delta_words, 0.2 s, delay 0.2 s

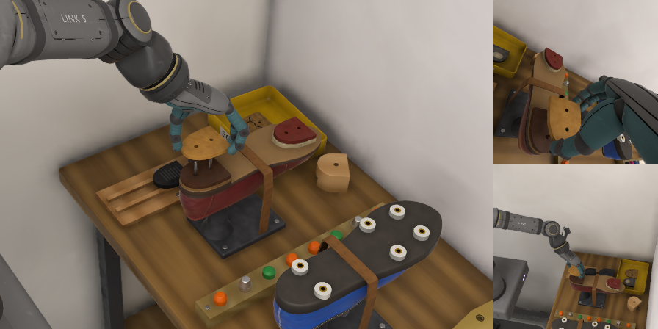R -9 717 820, 0 100 0, 99 -1 10, 58, tips 13 4 104, 18 75 105, 3 74 105. Base. Camera 914, 4 68 74, 100 -6 0

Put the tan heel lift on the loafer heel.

R down 18 tipaway 0 close 15t500512500i499491500m500496500 B500500500
